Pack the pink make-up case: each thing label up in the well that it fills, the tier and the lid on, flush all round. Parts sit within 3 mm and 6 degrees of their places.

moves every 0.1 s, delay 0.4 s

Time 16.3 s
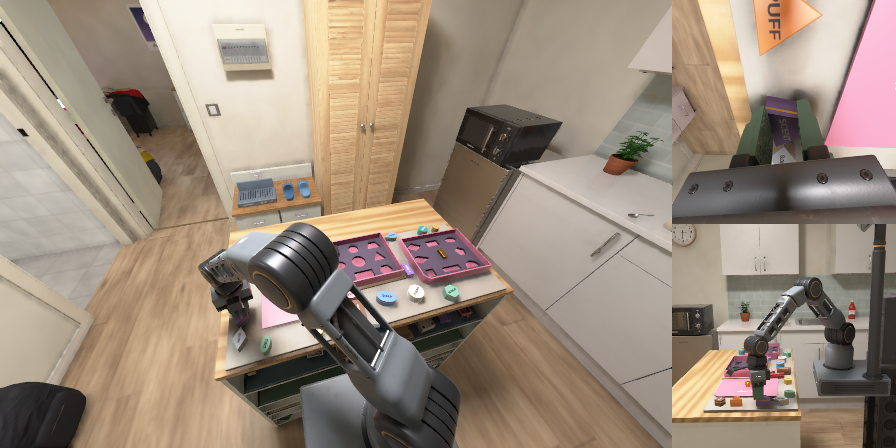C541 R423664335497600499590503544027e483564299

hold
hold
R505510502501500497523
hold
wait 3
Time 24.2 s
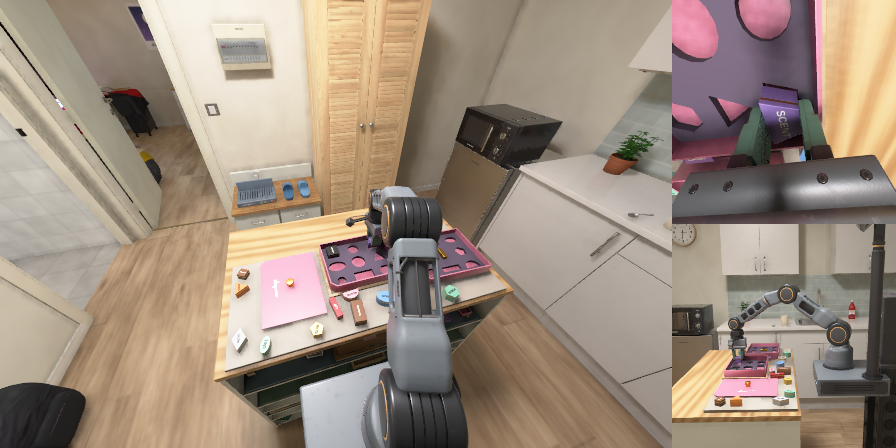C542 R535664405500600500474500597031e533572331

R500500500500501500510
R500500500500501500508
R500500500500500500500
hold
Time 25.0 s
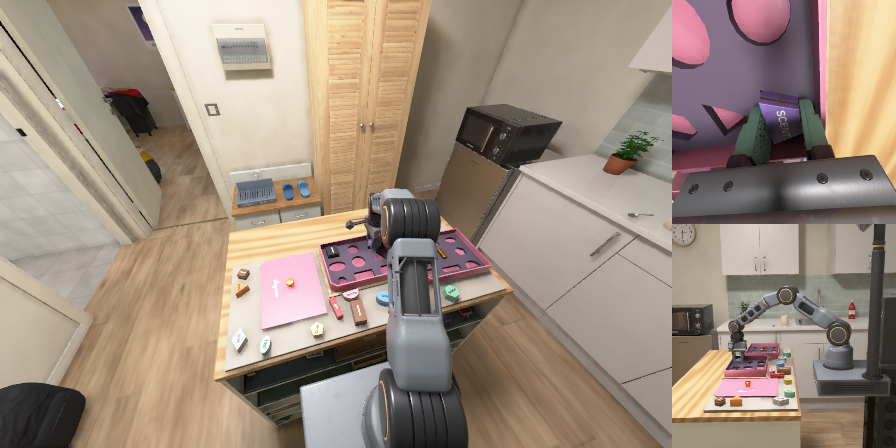C542 R535665405500600500475500597039e533573331

R500489500
R498479499
R486478496500501500500
R472482492500503500505
R460488488500504500500
R453493486500505500500
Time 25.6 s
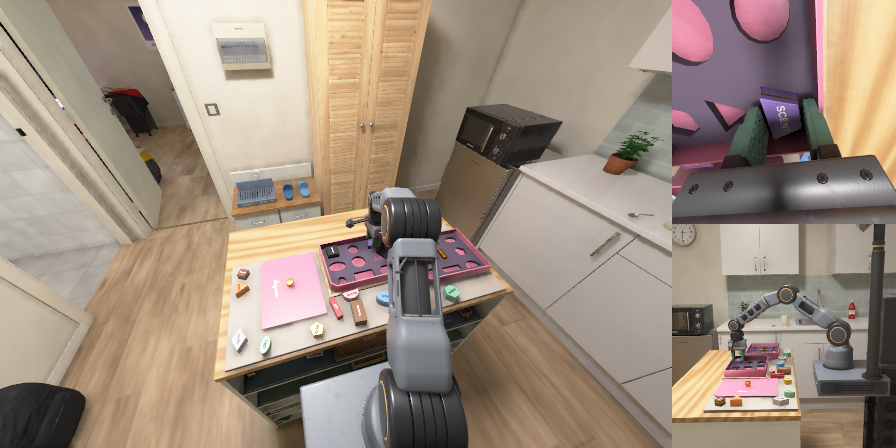C542 R534660405500600500475500597039e532571330

R451497485500505500500
R450499485500506500500
R450500485499506500500
R450500486499506500500
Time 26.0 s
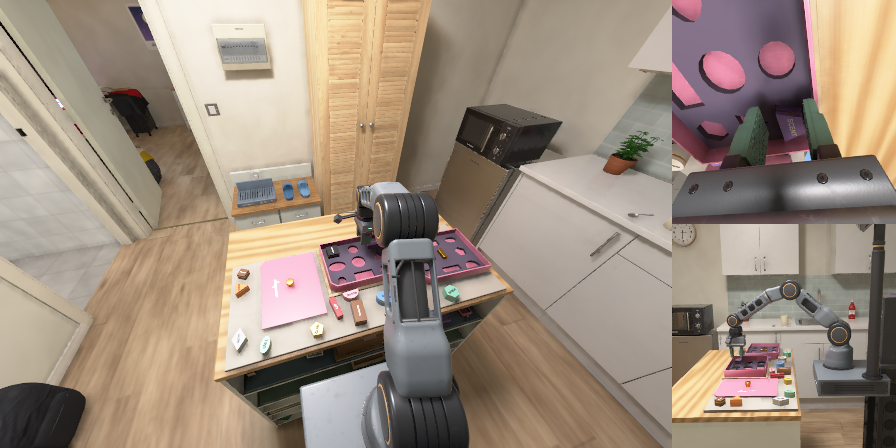C541 R518655401500600500480500598043e525566325

R451500486500506500500
R451500485500506500500
R450500485500506501500
R450500485500506501500
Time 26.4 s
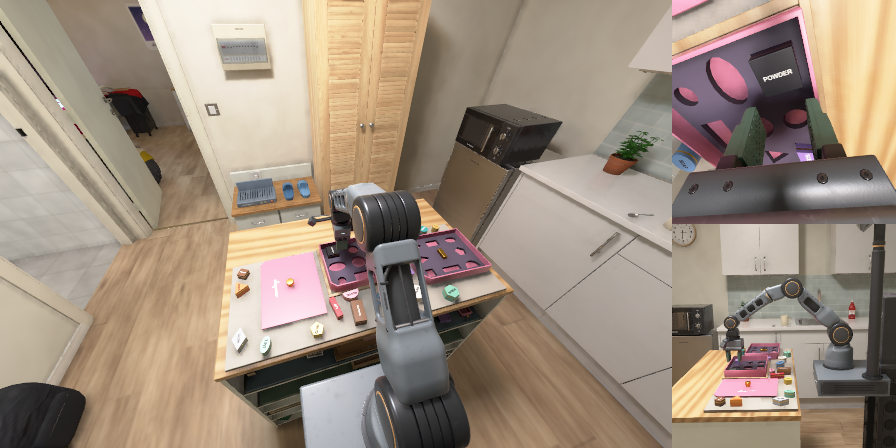C542 R496655394501600500489500599044e516564322

R450500485500507500500
R450500486500507500500
R450500486500506500500
R450500485500506501500
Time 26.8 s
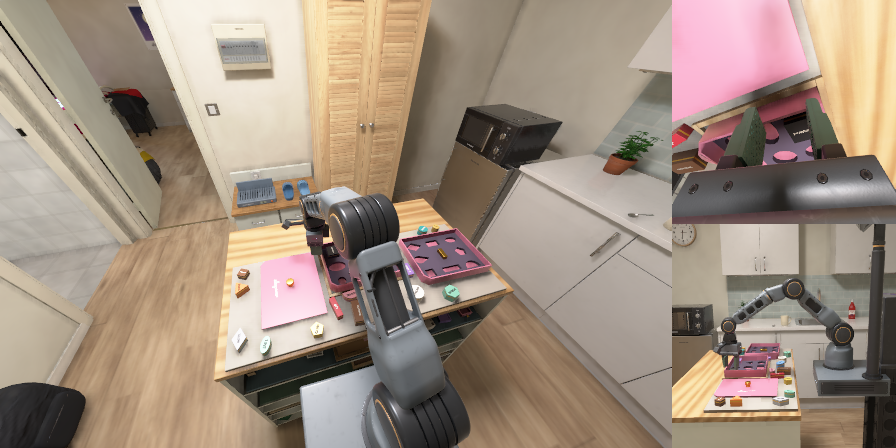C542 R471654387500600500500500600044e506565319

R450500485500506501500
R451500486500506500500
R450500486500506500500
R450501486500506501500
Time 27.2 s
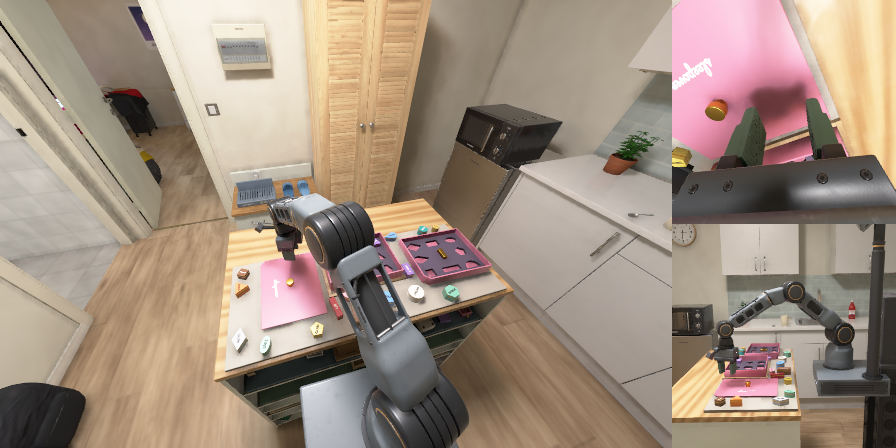C542 R451655381500600500509500600044e496569317

R454501487500506501500
R459501488500506500500
R467502490500504500500
R477503493500503501500
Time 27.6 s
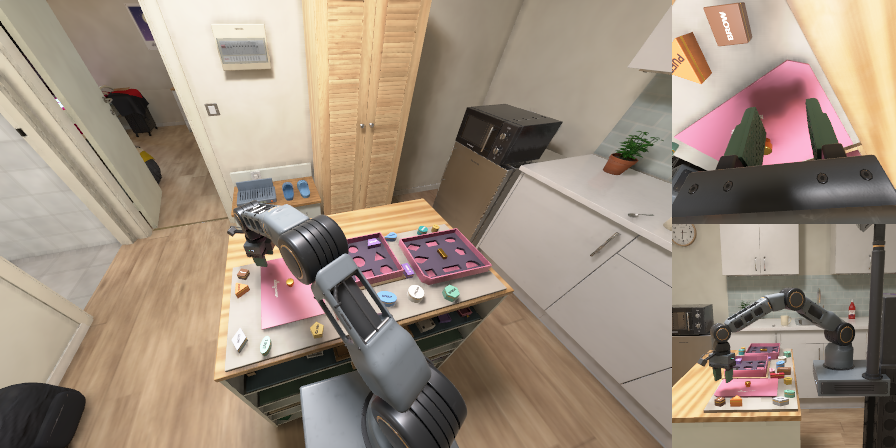C542 R427655374500600500520500598044e485577316

R489502497
hold
R500500500
hold
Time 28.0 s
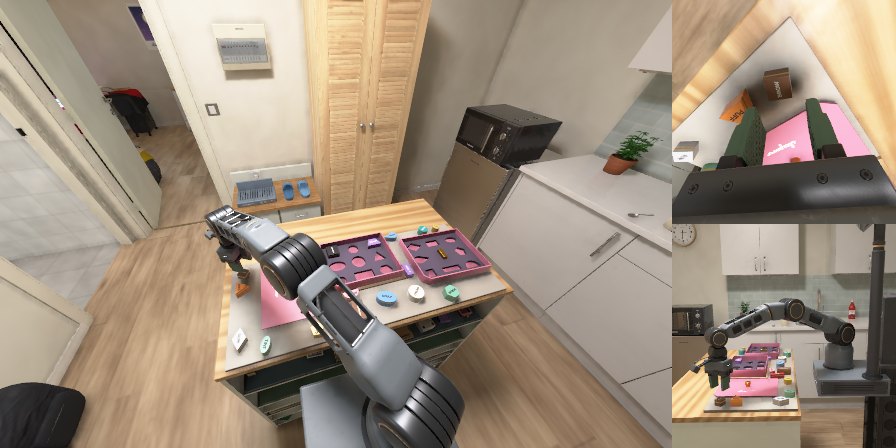C542 R415656370500600500525500597044e477587315

R500502500
R501517501500499500500
R501531501
R501530501500499500500
R501519500
R501509499
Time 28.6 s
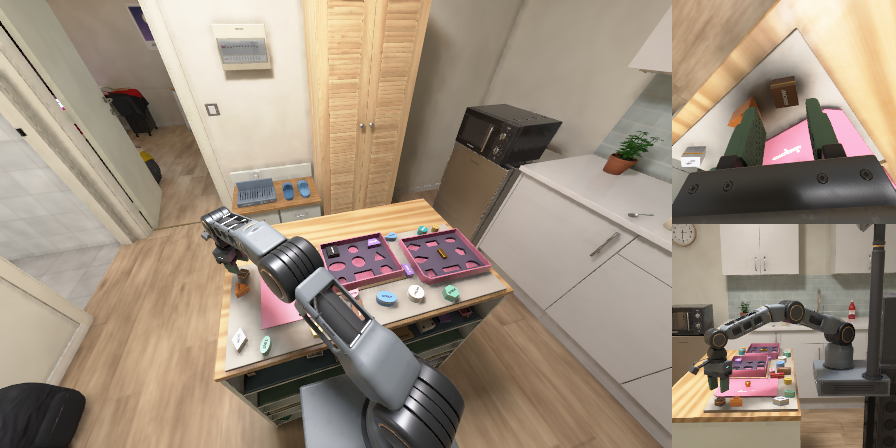C541 R414657370500600500525500597044e476589316

R500503500
hold
R500499500500500500475
hold
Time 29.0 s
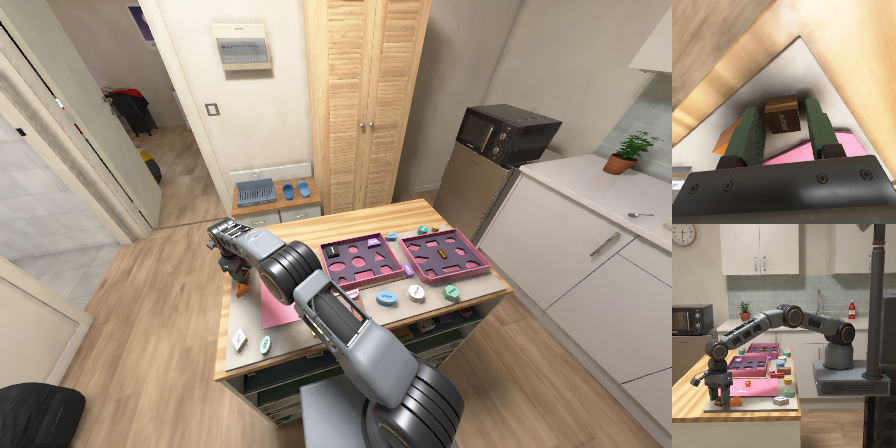C542 R414668370500600500524500597044e475592317

hold
hold
hold
hold
hold
